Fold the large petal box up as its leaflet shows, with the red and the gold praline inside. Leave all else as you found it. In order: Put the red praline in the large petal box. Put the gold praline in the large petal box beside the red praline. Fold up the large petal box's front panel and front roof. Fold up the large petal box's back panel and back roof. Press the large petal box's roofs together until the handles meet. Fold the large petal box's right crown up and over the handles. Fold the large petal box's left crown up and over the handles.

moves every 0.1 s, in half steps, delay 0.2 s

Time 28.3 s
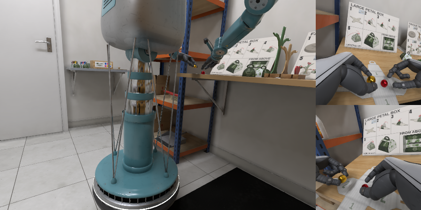C512 R576491498447559560577504564007t515531624i515563625m507544574e588428391 L566487517549558436422497438009t515470624i515436626m506456568e452452546

Rm500500497
L500500500
Rt500499500i500501500m500500502
R498506501t500498501i500502501m500500502 L502506499
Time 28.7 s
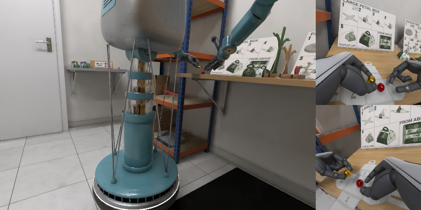C512 R577491497443559558575509565003t515534624i516561625m506544571e590425391 L568488516548559435421497439009t514470624i515435626m506456568e455451547

R494514506m500500502 L503516493
R493522507m500500501 L505528489
R496524508 L507536488
R496520505m500500501 L505534489
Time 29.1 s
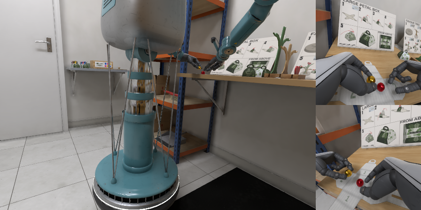C512 R576493498443559558575508565006t515532625i516563626m506543573e589428392 L569490515548559435421497439009t514470624i515435626m506456568e456453545

R498514501 L503524493
R500508500 L502512499
Ri499500500 L500506500
hold
